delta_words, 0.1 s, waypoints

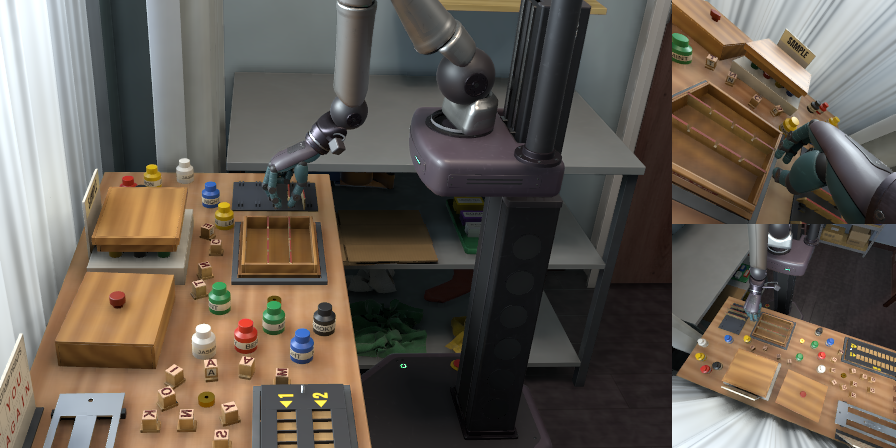R -68 825 1530, -7 100 -3, -100 -7 -7, 12, tips 15 34 125, 24 60 125, 6 60 125, -10 40 66, -21 40 59. Base. Camera 1693, 2 50 87, 100 -5 0

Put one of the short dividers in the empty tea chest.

R left 14 up 1 away 78 tipnear 1 open 1t500500500i500500500m501501500r500500499l500500500 B500500500
